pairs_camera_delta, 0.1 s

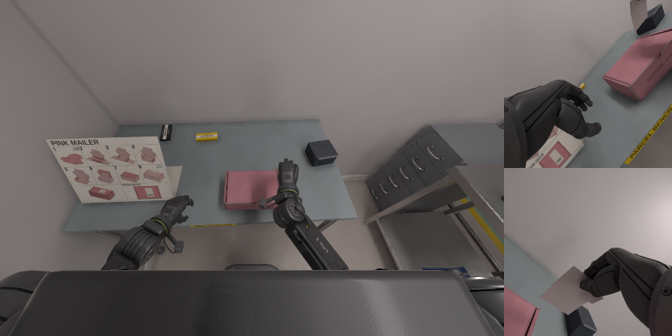R 115 -1 624, 15 -19 97, 0 -98 -19, 0, tips 13 36 104, 18 44 105, 4 45 105, -10 42 101, -23 42 92. L -224 150 590, 6 31 95, -20 93 -30, 32, tips 13 -17 104, 18 -62 105, 3 -62 105, -11 -62 103, -23 -64 92. Base. Head 0 56. Camera 736, 0 -56 -83

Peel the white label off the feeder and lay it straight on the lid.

R: position x=-53 y=+19 z=-10 rotation rx=+4.0 ry=-4.4 rz=-1.2 thumb thumb_x=+1 thumb_y=+9 thumb_z=-3 index index_x=-1 index_y=-7 index_z=-3 middle middle_x=+0 middle_y=-4 middle_z=-2 ring ring_x=+0 ring_y=+0 ring_z=+0 little little_x=+0 little_y=+0 little_z=+0 | L: position x=+0 y=+0 z=+0 grip=+1 thumb thumb_x=+0 thumb_y=+0 thumb_z=+0 index index_x=+0 index_y=+0 index_z=+0 ring ring_x=-1 ring_y=+1 ring_z=+0 little little_x=+0 little_y=+0 little_z=+0 | base forward=+0 left=+0 turn_left=+0.0
